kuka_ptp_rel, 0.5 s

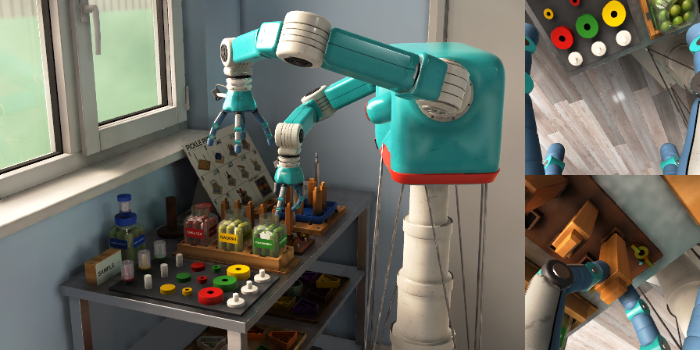R joints 51 43 -71 111 60 -85 -83, 365 -173 111, 0 -1 -100, -93 36 -1, 11, tips 0 -12 122, 90 0 114, 0 12 122, -88 0 116. L joints 106 41 -92 88 -68 79 -26, 479 104 369, 0 0 -100, 0 -100 0, 126, tips 0 73 123, 73 0 123, 0 -73 123, -73 0 123. Torso joints 492. Base. Camera 346 1711 732, 5 -96 -27, -100 -5 -1

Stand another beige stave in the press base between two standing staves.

R: PTP_REL {A1 -2.73, A2 8.68, A3 0.97, A4 15.62, A5 0.04, A6 -2.63, A7 6.17}
R: GRIP(0.0)
R: SET_thumb({thumb_x 0.0, thumb_y -2.5, thumb_z 1.7})
R: SET_index({index_x -7.1, index_y 0.0, index_z 4.1})
R: SET_middle({middle_x 0.0, middle_y 3.4, middle_z 2.8})
R: SET_ring({ring_x 5.4, ring_y 0.0, ring_z 2.9})
